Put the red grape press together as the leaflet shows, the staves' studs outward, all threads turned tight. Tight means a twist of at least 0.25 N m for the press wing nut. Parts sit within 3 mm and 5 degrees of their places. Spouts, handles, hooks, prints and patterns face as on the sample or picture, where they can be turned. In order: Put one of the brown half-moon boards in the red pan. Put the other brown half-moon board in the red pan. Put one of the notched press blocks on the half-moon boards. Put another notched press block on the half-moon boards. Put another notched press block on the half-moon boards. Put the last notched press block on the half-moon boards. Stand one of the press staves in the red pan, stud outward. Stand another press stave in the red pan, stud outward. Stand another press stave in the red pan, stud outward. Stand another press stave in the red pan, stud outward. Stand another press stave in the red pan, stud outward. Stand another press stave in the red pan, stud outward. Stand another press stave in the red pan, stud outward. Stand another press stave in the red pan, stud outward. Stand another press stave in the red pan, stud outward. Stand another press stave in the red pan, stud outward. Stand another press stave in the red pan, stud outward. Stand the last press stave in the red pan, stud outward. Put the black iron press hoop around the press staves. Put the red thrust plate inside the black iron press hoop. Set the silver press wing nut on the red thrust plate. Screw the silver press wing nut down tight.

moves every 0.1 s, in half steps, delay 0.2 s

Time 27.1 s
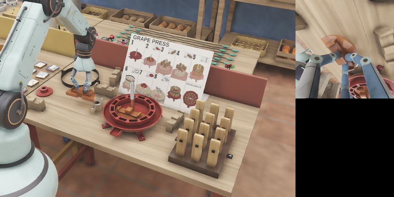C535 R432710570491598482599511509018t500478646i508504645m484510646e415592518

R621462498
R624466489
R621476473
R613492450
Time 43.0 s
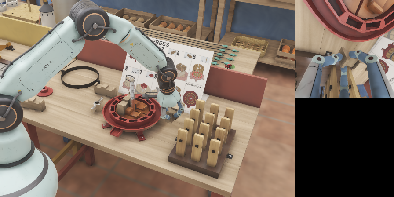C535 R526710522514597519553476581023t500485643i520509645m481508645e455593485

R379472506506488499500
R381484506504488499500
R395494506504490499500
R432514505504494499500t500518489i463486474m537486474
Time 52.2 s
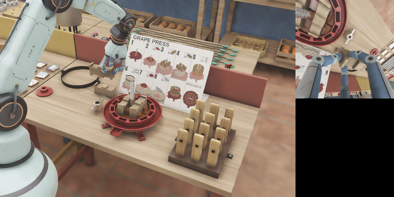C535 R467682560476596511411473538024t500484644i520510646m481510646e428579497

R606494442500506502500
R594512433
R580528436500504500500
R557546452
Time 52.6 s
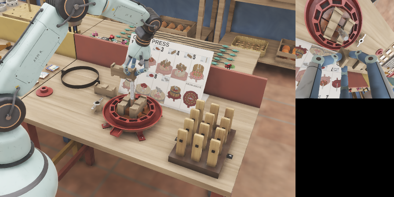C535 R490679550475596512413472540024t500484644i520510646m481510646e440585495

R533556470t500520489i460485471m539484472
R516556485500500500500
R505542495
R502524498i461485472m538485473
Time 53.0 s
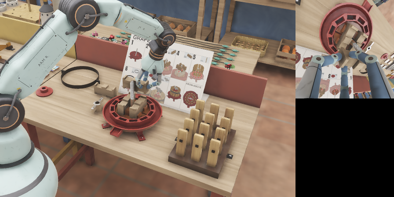C535 R501689540475596512413472542024t500484644i520510646m481510646e448591492

hold
hold
hold
Rt500519490i460485471m539485472
hold
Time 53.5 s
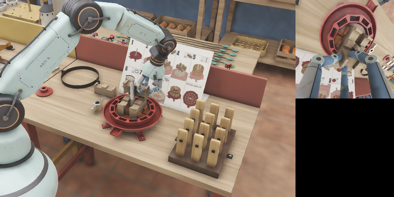C535 R502694540475596513413472542024t500484644i520510646m481510646e450593493

hold
R494504503502502502500i461486472m539486473
R490508504502504502500
R494516503
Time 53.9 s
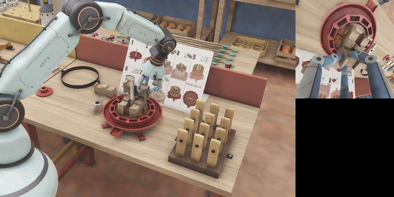C535 R502694540475596513414472542024t500484644i520510646m481510646e450593493

R498522500
R500524500t500518490
R500522500
R500518500
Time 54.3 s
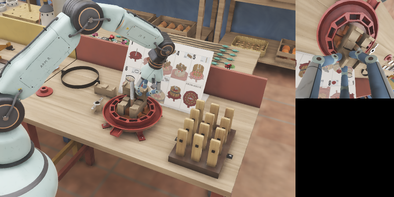C535 R500698541475596514414471543024t500484644i520510646m481510646e451594493

R500514500
R500508500t500517491i460487472
hold
hold
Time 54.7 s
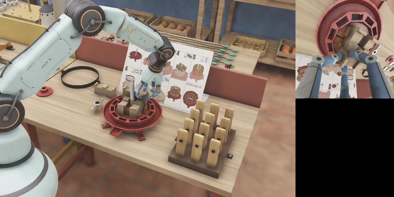C535 R500701541475596514414471543024t500484644i520510646m481510646e452596494

R500502500t500513494i470486481m530486482
Rt500504498i488496495m512496495
Rt500499500i501500500m499500500
R500500500t500497500i502502500m498502500
R500488500t500495500i503502500m497502500
R500472500t500496500
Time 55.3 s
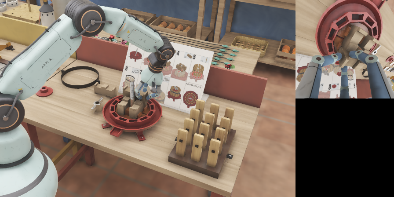C535 R500702541475596514414471543027t500483645i521511647m479511647e452596494

R500458500i502502500
R499452504t500498501i501501500m499501500
R497456529t500496501i500501500
R490466561500498498500t500496501m500501500
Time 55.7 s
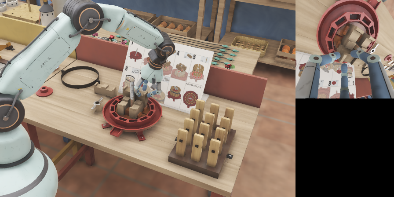C535 R500696541475596514414471543034t500478645i524512647m477512647e451594493

R474494586498498498500t500496501m500501500
R457522594498498498500
R438536592499496496500
R424538580499496496500
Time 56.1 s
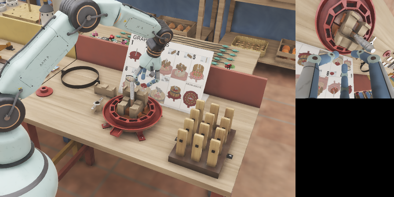C535 R498690552475596513414472542037t500474646i524513647m476513647e448594497

R415536573499498496500
R413536572499498496500
R412536568499498496500
R414542565499498496500
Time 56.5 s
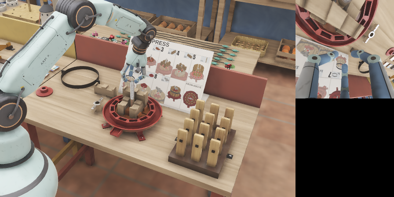C535 R482698570478597511412475541038t500473646i524513647m476514647e442598508

R429556550500498498500
R449568537
R475562518500500500500
R493544505
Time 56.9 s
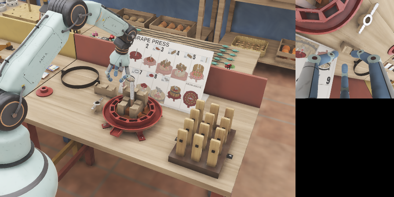C535 R465707584480598510411478539038t500473646i524513647m476514647e434601516

R500522500
hold
hold
hold
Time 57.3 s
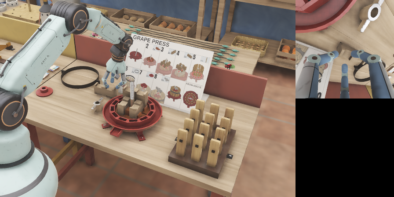C535 R461717586480598509411478539038t500473646i524513647m476514647e434607520

R502516500t500496500i503502500m497502500
R500532500
R500536500
R500530500
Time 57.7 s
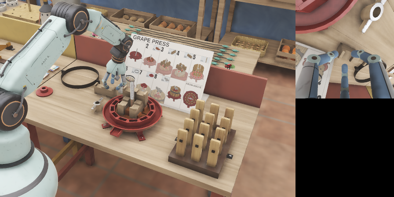C535 R461720586480598510411478539041t500471646i525514647m475514647e434608520

R500518500
R500504500
hold
hold
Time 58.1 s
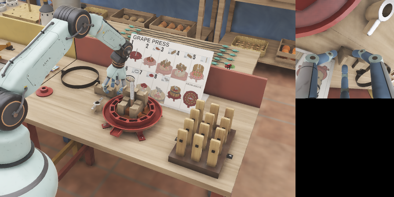C535 R461725586480598510411478539046t500469646i527515647m473515647e435611522

Rt500504500i495498500m505497500
hold
Rt500504500i495497500
Rt500504500i495497500m505497500
Rt500504501i495497500m505497500
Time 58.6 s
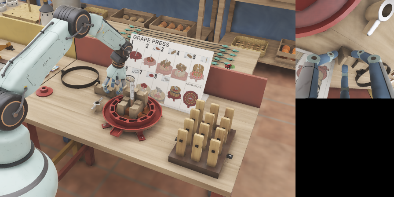C535 R461725586480598510411478539038t500473646i523514647m477513647e435611522

Rt500504501i499500500m501500500
Rt500505500i500500499
Rt500506500
Rt500502499i498499499m503499499
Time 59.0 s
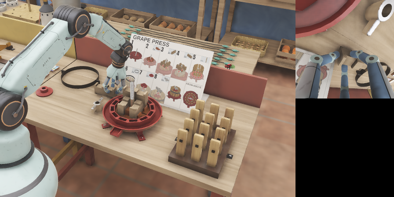C535 R461725586480598510411478539033t500477647i522512648m478512647e435611522

Rt500511495i483491493m517490492
Rt500520489i470484483m529483482
Rt500527483i463480473m537479472
R500496500i464481474m536481473
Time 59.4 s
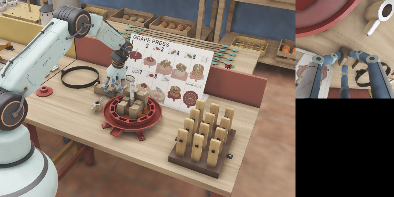C535 R461725586480598510411478539028t500481646i521511646m480511647e435611522

R500480500t500524486m536483474
R500458498i465483475
R502428488t500521488m537484474
R505408471
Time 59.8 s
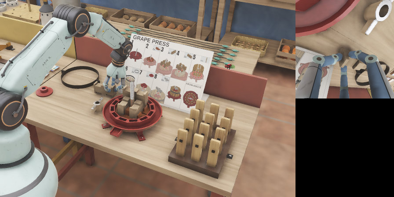C535 R461722586480598510411478539023t500485644i519509646m480509646e435610521

R510406441500500502500i464484474
R512418413501500504500
R515428398501502504500
R517432394i463485474m537485473
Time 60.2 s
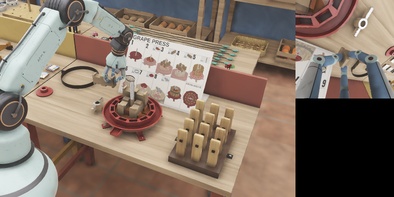C535 R463702574479597511411477539023t500485644i519509646m480509646e432592510

R517434394501500504500
R521436395501502504500
R529440396499502504500
R540444398499500504500
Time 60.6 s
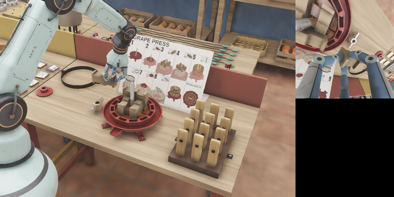C535 R466689554478597512412475540023t500486644i519509646m480509646e430580497

R561456406499500504500t500519489i463485473m538485472
R582474421501502504500
R595506448
R591534472
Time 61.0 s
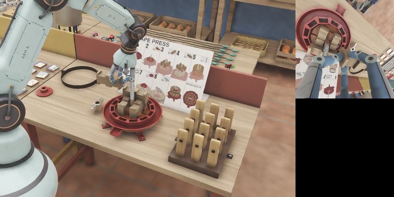C535 R479678532476596513413472541023t500486644i519509646m480509646e431573483

R567552489498500500500t500518490i462485473m539485472
R542560495
R520554497500502500500
R508544499
